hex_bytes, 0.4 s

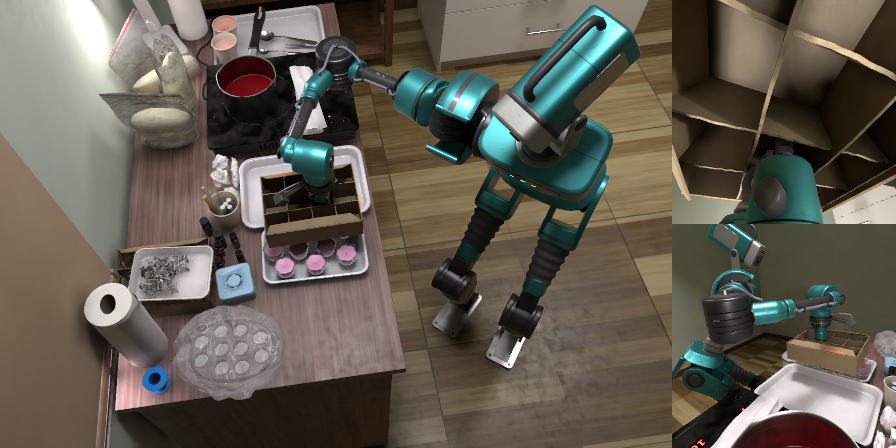R -95 1139 762, 0 100 -1, -66 1 75, 0. Camera 1221, -5 84 54, 100 6 0

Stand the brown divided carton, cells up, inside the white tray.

602BF58628097EE81AFFF
